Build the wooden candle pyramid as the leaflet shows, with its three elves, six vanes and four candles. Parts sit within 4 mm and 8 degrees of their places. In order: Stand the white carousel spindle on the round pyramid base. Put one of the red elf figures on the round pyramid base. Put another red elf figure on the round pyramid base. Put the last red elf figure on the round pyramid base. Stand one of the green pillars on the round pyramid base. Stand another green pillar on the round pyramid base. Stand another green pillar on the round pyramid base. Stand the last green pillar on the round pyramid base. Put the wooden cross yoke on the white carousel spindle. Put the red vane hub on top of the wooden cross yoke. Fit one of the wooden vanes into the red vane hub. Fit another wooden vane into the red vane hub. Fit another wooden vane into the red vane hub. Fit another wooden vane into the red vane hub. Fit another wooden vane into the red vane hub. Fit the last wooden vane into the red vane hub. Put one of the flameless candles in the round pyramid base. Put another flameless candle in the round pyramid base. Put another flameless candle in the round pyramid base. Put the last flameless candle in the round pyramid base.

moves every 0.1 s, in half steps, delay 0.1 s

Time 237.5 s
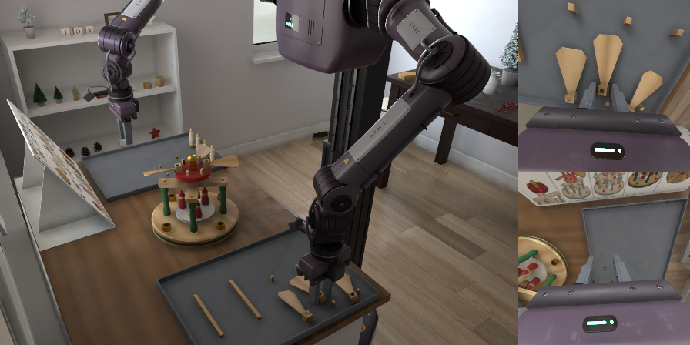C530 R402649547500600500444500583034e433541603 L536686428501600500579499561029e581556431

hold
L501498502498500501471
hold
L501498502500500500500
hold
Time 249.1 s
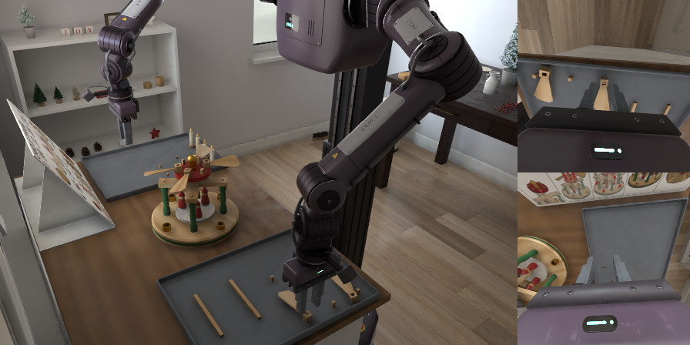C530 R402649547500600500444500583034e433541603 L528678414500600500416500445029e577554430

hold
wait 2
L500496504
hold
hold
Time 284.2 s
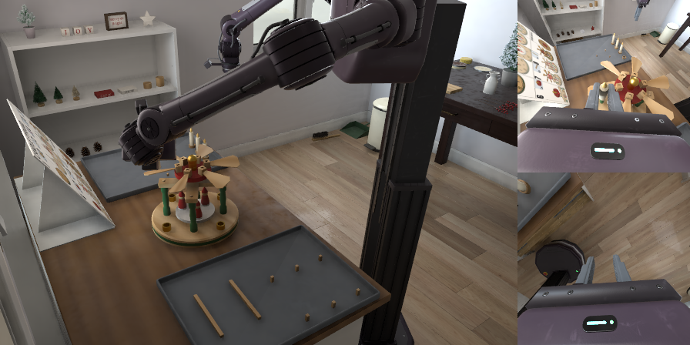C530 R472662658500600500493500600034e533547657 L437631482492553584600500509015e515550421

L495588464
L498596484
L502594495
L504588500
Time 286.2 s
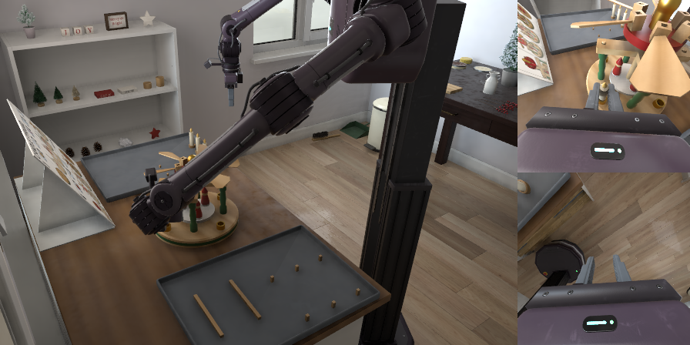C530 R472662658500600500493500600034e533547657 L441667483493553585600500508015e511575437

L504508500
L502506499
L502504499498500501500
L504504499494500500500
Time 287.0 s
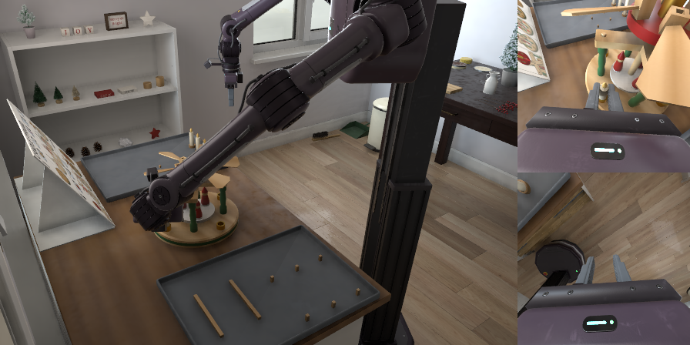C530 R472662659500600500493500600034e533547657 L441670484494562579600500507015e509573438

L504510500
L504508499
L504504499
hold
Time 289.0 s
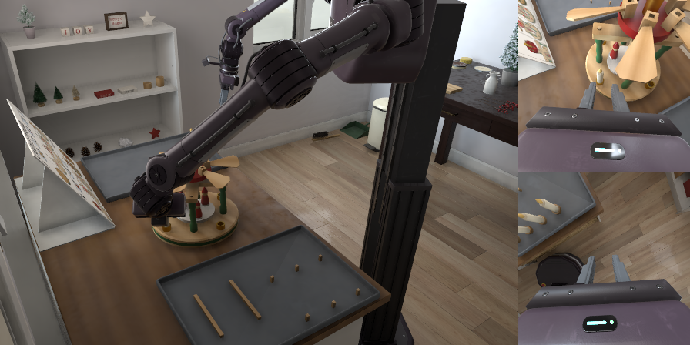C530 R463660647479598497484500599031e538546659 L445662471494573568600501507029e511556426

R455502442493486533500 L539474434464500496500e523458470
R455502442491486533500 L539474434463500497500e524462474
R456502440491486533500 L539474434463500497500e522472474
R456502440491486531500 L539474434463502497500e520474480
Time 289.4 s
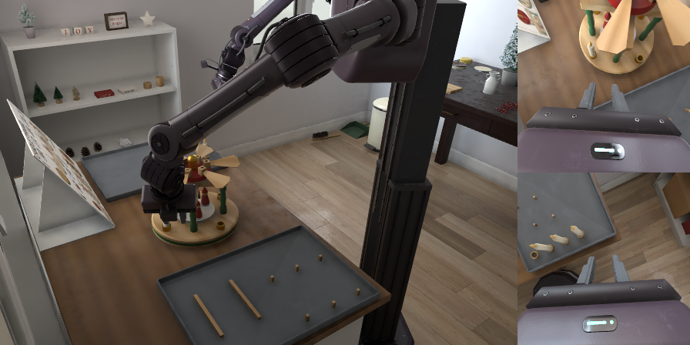C530 R451661633454588487472500596031e536548658 L454655455496591542600501508029e520544416

R456502442491486531500 L537474433463502497500e516472485
R460504445490486530500 L535476435464500496500e515484490
R463506448489488528500 L533478440467500498500e515492490
R468508456490490525500 L528484449471500498500
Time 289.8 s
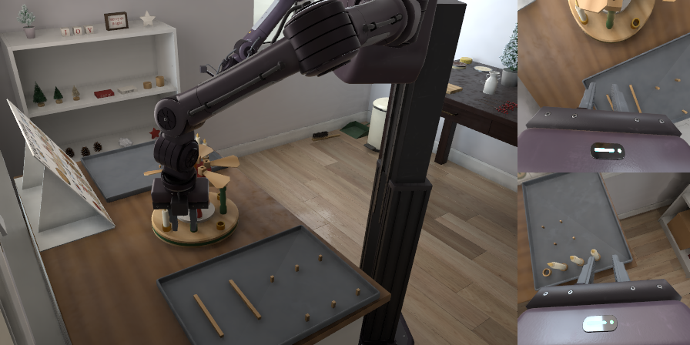C530 R443661621439576476463500593031e532551657 L461650442498598519600501507029e524540413

R478512464493492520500 L525490458478500498500
R487516477495494510500 L517498470484500497500
R496516491498498505500 L511506483490500497500
R499510498 L505506492496500500500
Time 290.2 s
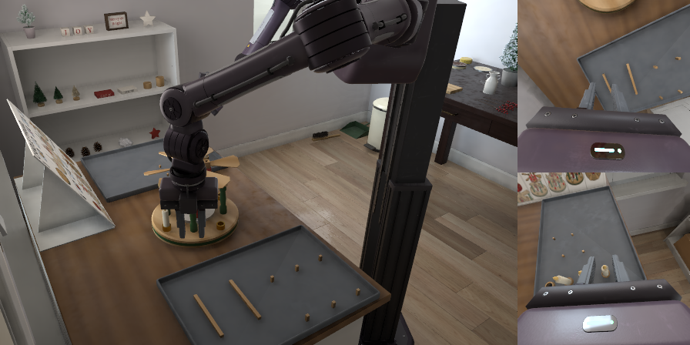C530 R437665613431565468457500590031e525558653 L466648433500600501600500507029e526538412

hold
L504498500
hold
hold
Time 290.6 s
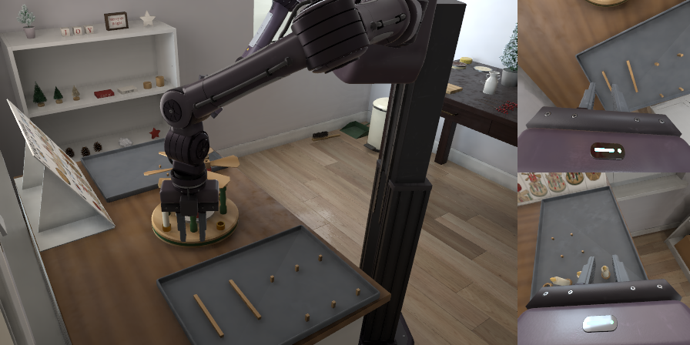C530 R437666613431564468458500591031e525558652 L467649432500600500600500507029e526538412

hold
R503500501
L501500502
R503498501
hold
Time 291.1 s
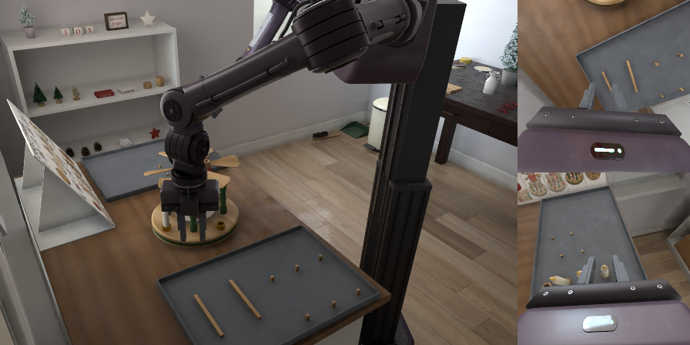C530 R437666614431564468458500591031e525559652 L467649433500600500600500507029e526538412

hold
hold
R502516499
R504536499500498500500
R504542499
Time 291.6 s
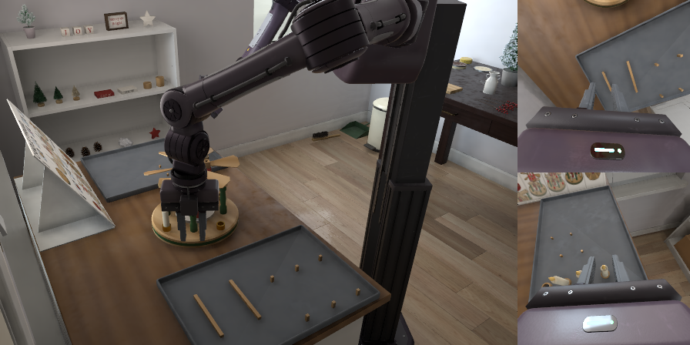C530 R437669614431565468458500591031e523561651 L467649433500600500600500507029e526538412

R502538499
R503530501
R504520500
R502508499 L504498499
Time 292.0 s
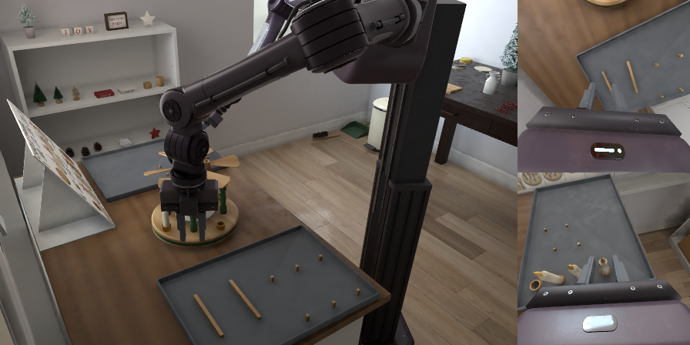C530 R437677614431565467457500590031e521566648 L467649433500600500600500507029e526538412

hold
hold
R503498501500500500469
hold
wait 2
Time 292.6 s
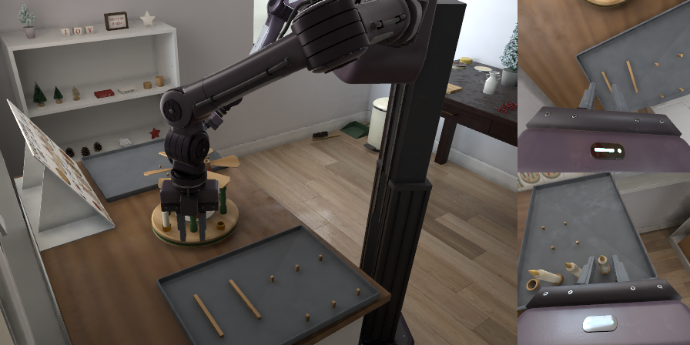C530 R437678614431564467457500590031e521567647 L467649433500600500600500507029e526538412

hold
hold
hold
hold
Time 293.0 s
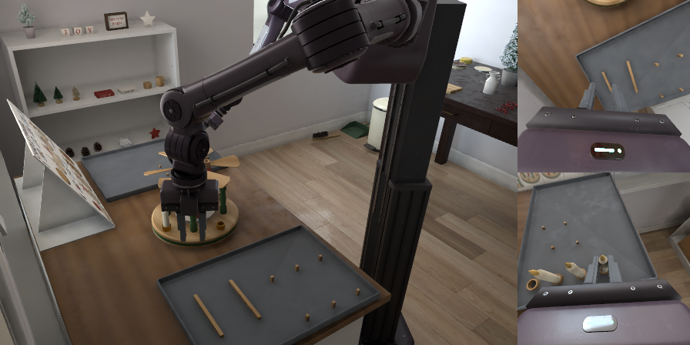C530 R437678614431565467457500590014e521567647 L467649433500600500600500507029e526538412

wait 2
R504478499
R502454499
R502432499
R502418499
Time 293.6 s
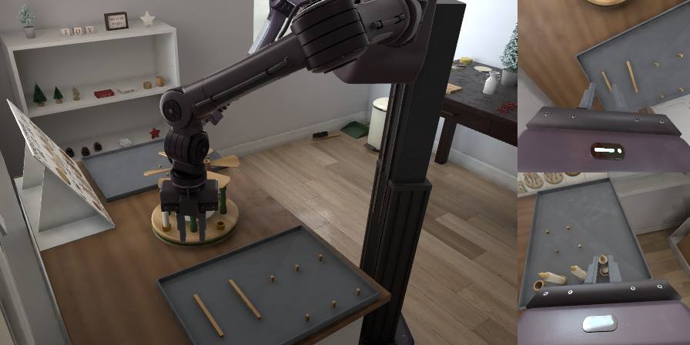C530 R437669614431565467457500590014e524560651 L467649433500600500600500507029e526538412

R502406495
R506400487499500503500
R515408466
R523422442
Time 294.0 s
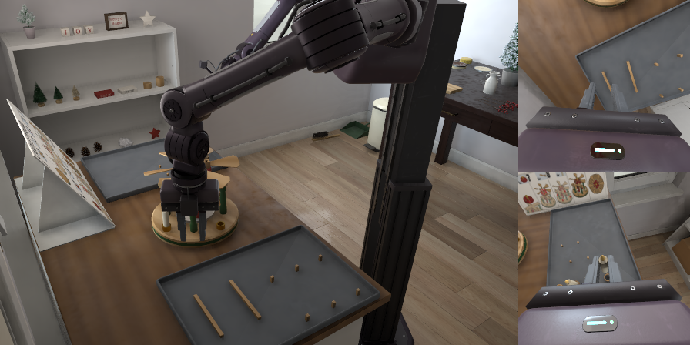C530 R439648610430564467457500590014e536550658 L467649433500600500600500507029e526538412

R529442423499502503500
R532460411
R537474407499502503500
R539478404499502503500
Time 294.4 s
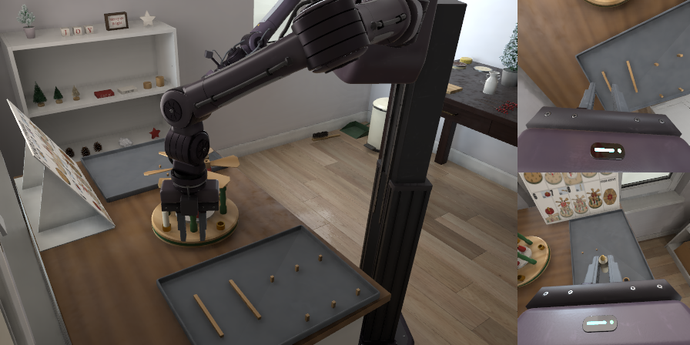C530 R445639594429563468458500591014e539549659 L467649433500600500600500507029e526538412

R539478404497502503500
R540478403497502503500
R539478404499502503500e449518479
R539480404499502503500e440522471
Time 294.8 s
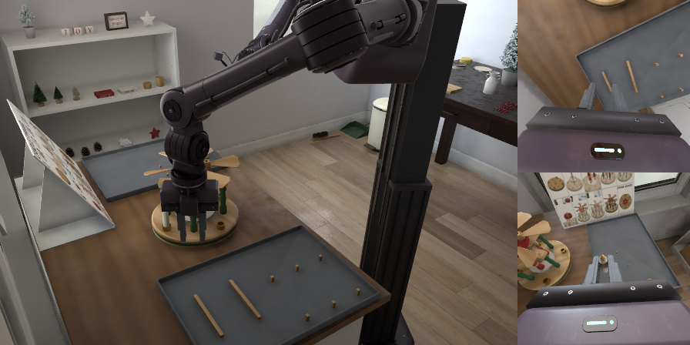C530 R454634570427561468460500592014e530553656 L467649433500600500600500507029e526538412

R539478404500502504500
R540480403500502504500
R539478404497502503500
R539480406497502503500e427538436
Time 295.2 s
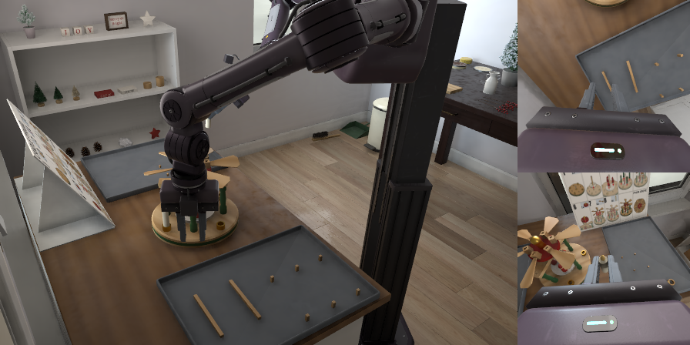C530 R463629549425559469462500592014e517561646 L467649432500600500600500507029e526538412

R539478406500502504500
R539478404500502504500
R539480404499502503500e407510379
R539478404499504503500e413490366
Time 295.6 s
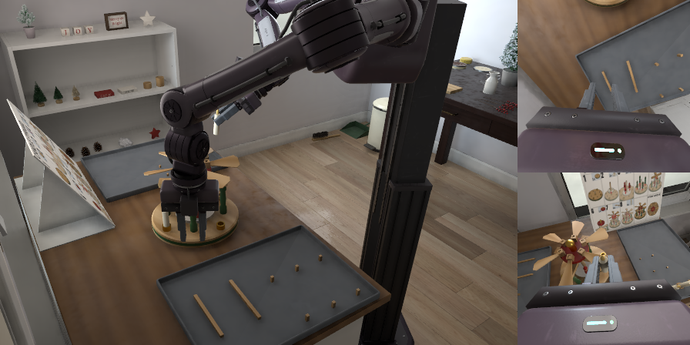C530 R471625527423557470463500593014e497566624 L467649432500600500600500507029e526538412

R541478405500502504500e439490367
R545478404499502503500
R545478404499502503500
R544480408499502503500
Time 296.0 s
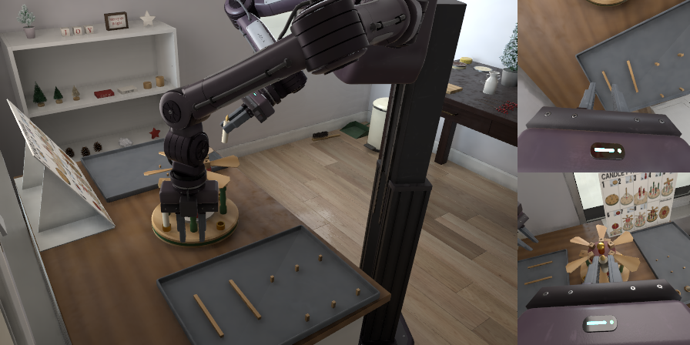C530 R478621508421555471465499594014e487563601 L467649432500600500600500507029e526538412

R541490410
R537508411496502501500
R531542428
R525572448499500503500
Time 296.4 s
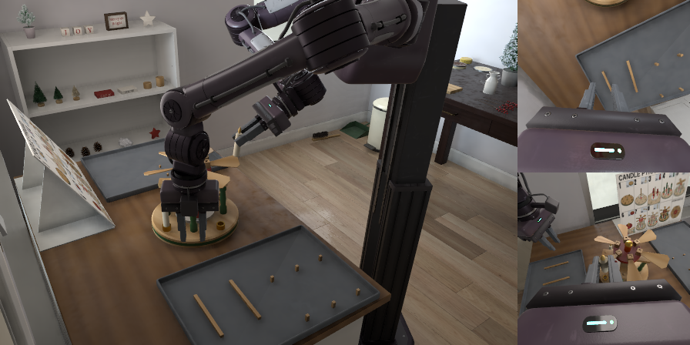C530 R487623487420553472467500595014e490572575 L467649432500600500600500507029e526538412

R517592470
R509600490
R504604500e537556490
R501604504e543560494
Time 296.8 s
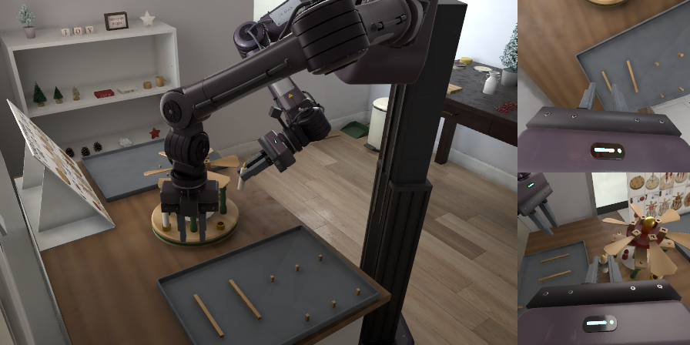C530 R489645482419552472467500595014e498582568 L467649432500600500600500507029e526538412

R498598505e544558503
R492590507e542556510
R474560510
R456530514
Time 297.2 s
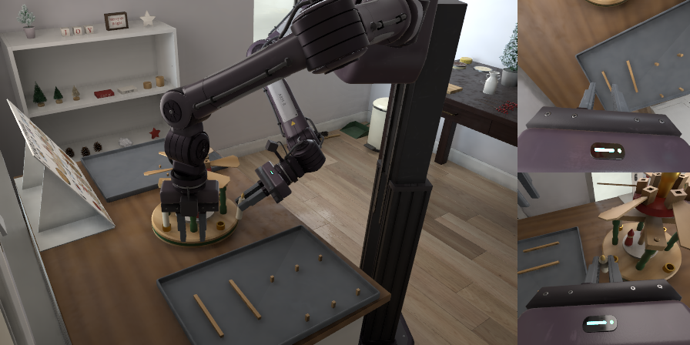C530 R486664482419552472467500594014e506593569 L467649432500600500600500507029e526538412

R456512514
R467504510
R475500507
R481500507
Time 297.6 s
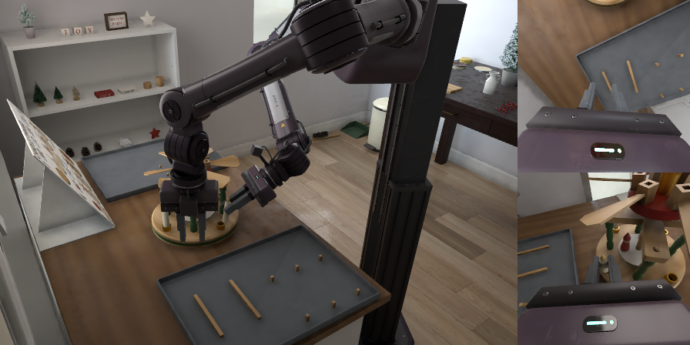C530 R477666484420553472467500594014e505594573 L467649432500600500600500507029e526538412

R489498504
hold
hold
hold
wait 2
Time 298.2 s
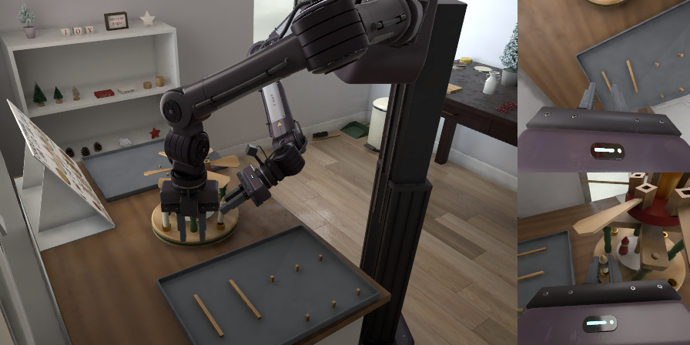C530 R476666485420553472467500594014e505594574 L467649432500600500600500507029e526538412

R503498503
hold
R503498503
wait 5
R501500502
R501504502501500497500
R501506502
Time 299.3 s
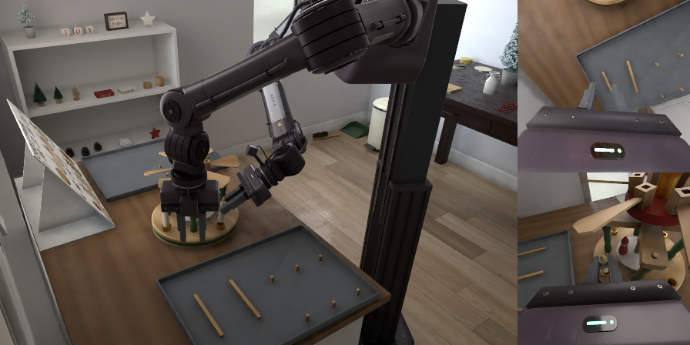C530 R476667485420553472467500594014e505594575 L467649432500600500600500507029e526538412

R501506502
R501504502
R503504501499498498500
R501506502502498493500
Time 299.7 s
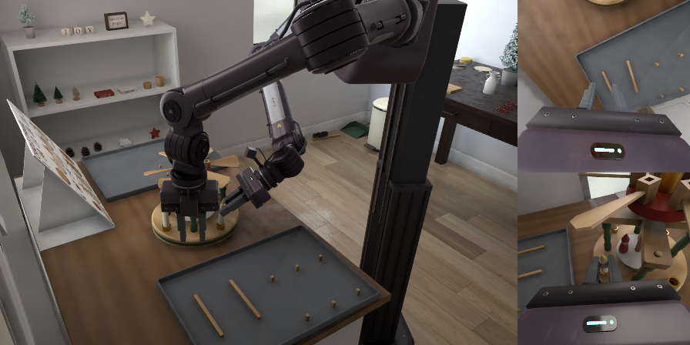C530 R476668485421554472466500594014e506595575 L467649432500600500600500507029e526538412

R498506501504500488500
R498508501505500485500
R498508501505500485500
R498508501502500489500
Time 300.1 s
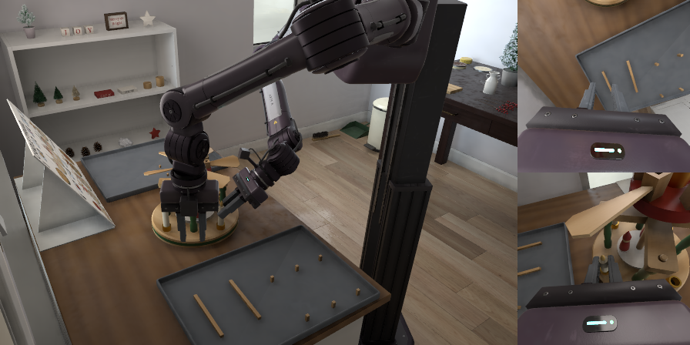C530 R475670484427563474466500594014e508598579 L467649432500600500600500507029e526538412

R501508502
R501508502
hold
hold
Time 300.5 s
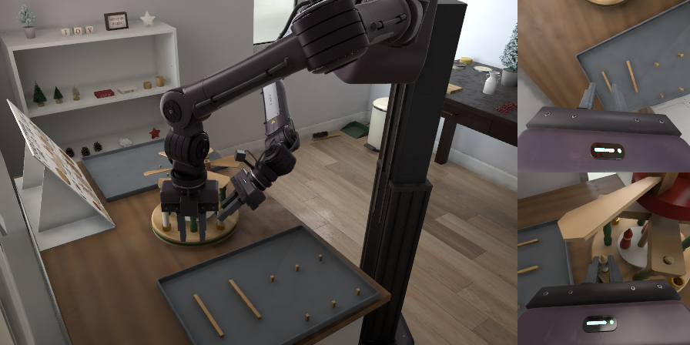C530 R474672484428565474466500594014e509599579 L467649432500600500600500507029e526538412

hold
R503500501502500499514
hold
hold
R501498504498500501500
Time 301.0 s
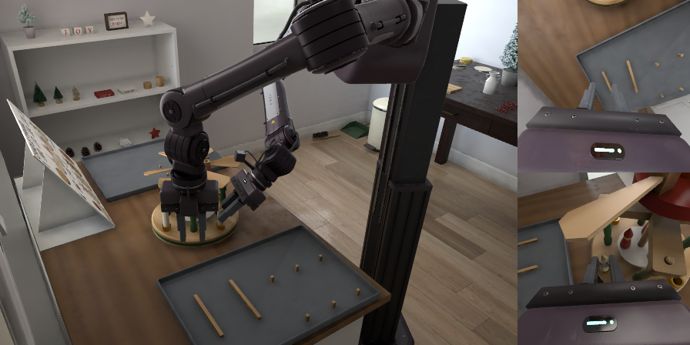C530 R474672484428565475466499594029e509599579 L467649432500600500600500507029e526538412

hold
hold
hold
hold
R520482507
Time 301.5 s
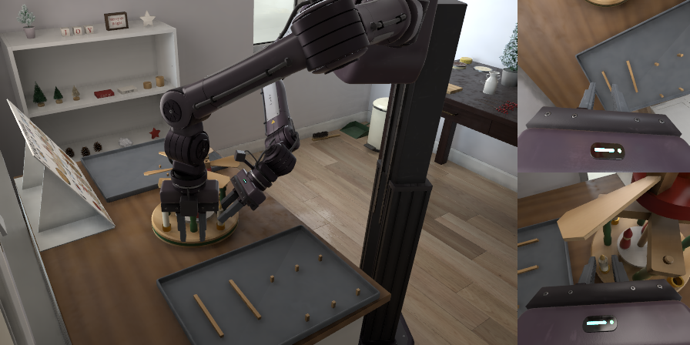C530 R474672484428565474466500594028e509599579 L467649432500600500600500507029e526538412

R540468509
R554470495
R561478475
R554468467
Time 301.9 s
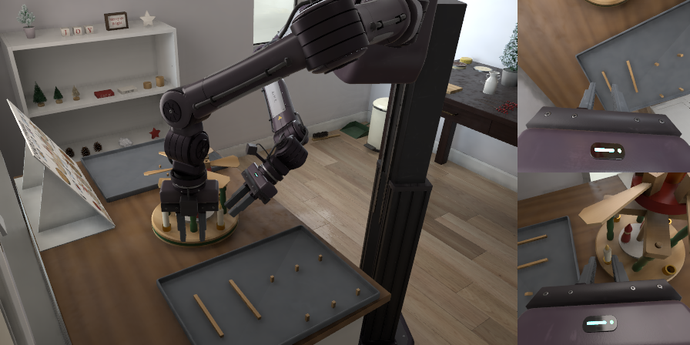C530 R485666483428565474466500594028e508597577 L467649432500600500600500507029e526538412

R540452470
R521426483
R506402498
R499394509
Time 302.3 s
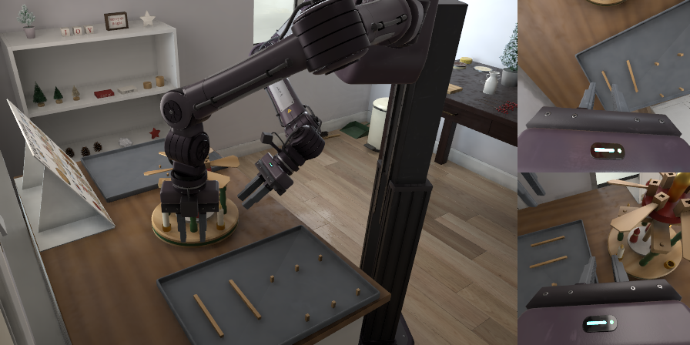C530 R490651478428565474466500594028e504593575 L467649432500600500600500507029e526538412

R496396517500500500503
R490408536
R482426560
R474460585501498502500
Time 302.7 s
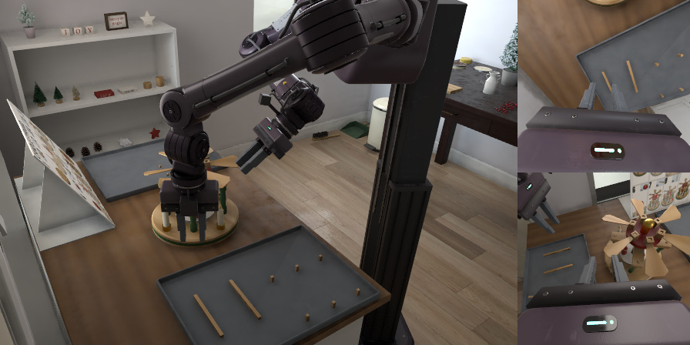C530 R488630486429565474466500594031e498588584 L467649432500600500600500507029e526538412

R469490599
R466506603500498500500
R468514602500498500500
R470516601501498502500e528480603
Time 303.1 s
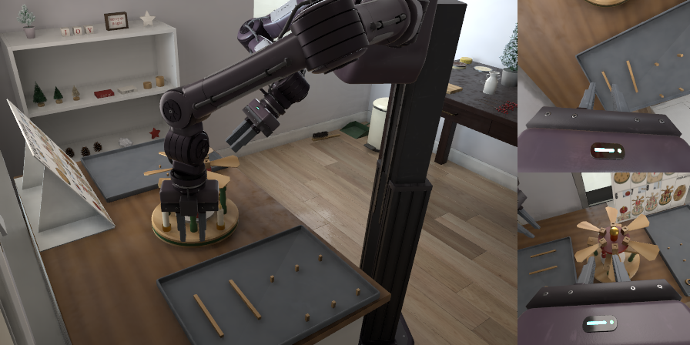C530 R481630505429565473464500593031e497583602 L467649432500600500600500507029e526538412

R469514599501498502500
R470514601500498500500
R468514602498498501500
R471516603
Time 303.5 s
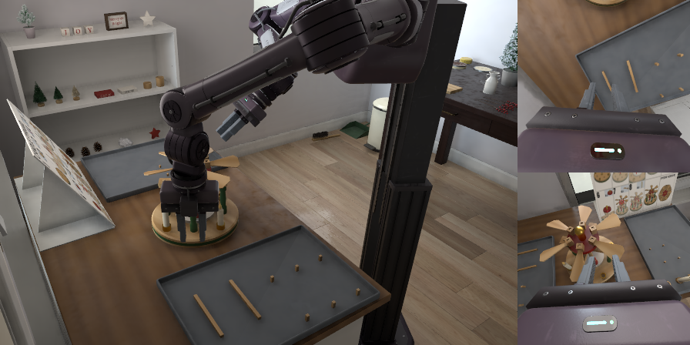C530 R473633527429565472463500593031e506579626 L467649432500600500600500507029e526538412

R470516601500498500500
R470516601500496500500
R470514601
R469514599500498500500
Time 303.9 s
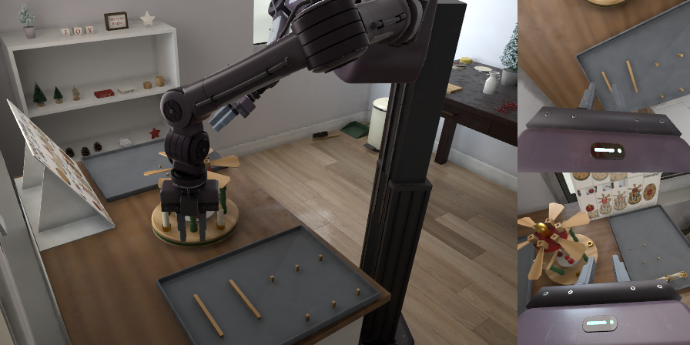C530 R465637550430565470461500592031e521570646 L467649432500600500600500507029e526538412

R469514599
R469514599501498502500
R469516599501496502500
R470528597
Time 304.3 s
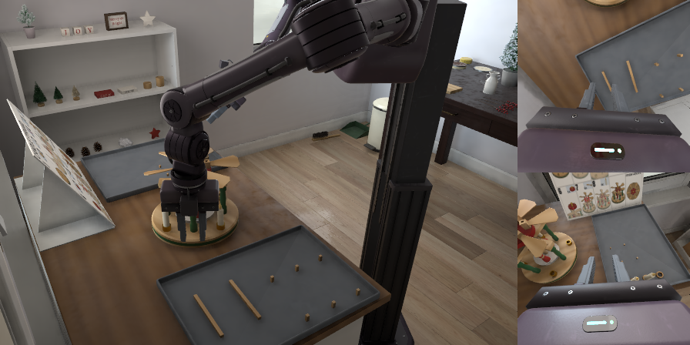C530 R458640572430564469459500591031e533559656 L467649432500600500600500507029e526538412

R473544587500498500500
R478564566
R485576546
R495572526
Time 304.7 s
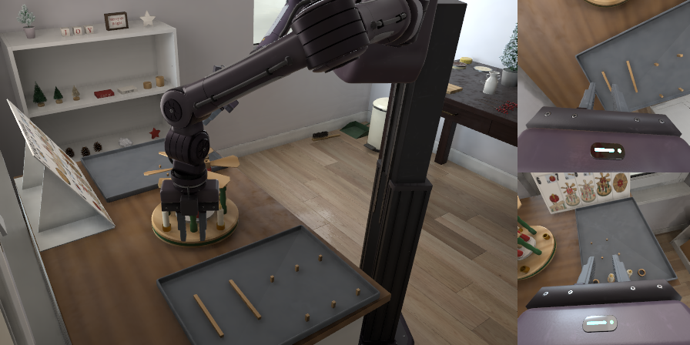C530 R452652589431564468458500591031e537557657 L467649433500600500600500507029e526538412

R500562511e472530483
R503546503
R503528501
R503516501500500500500
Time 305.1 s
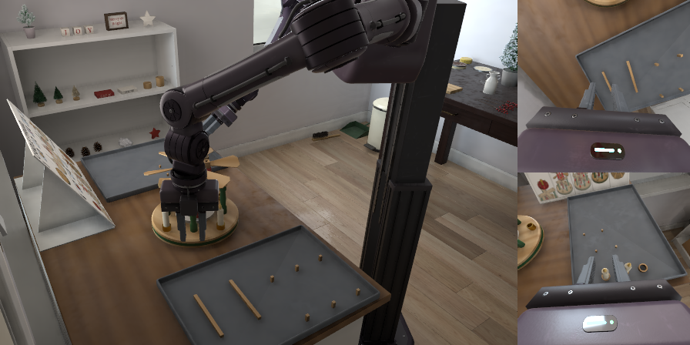C530 R451665591431564468458500591031e532563654 L467649433500600500600500507029e526538412

R502504499
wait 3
R502498499
R501498497
hold
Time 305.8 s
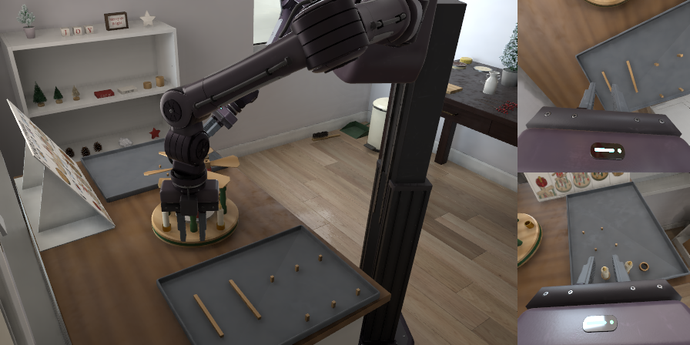C530 R451666591431564468458500591031e531565653 L467649433500600500600500507029e526538412

hold
hold
R505516502
R508534503
R507542502500498500500
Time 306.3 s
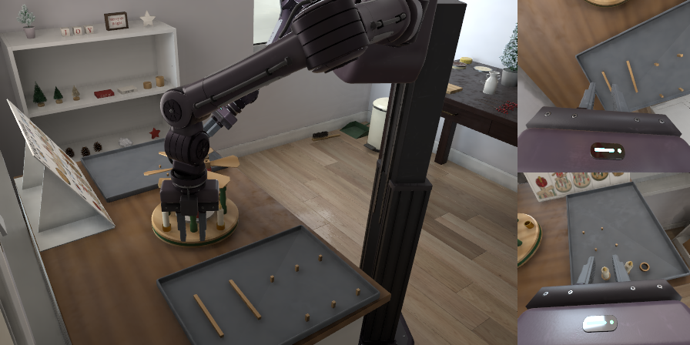C530 R451667591431564468458500591031e531565653 L467649433500600500600500507029e526538412

R504540500
R504532499
R504522499
R503510501
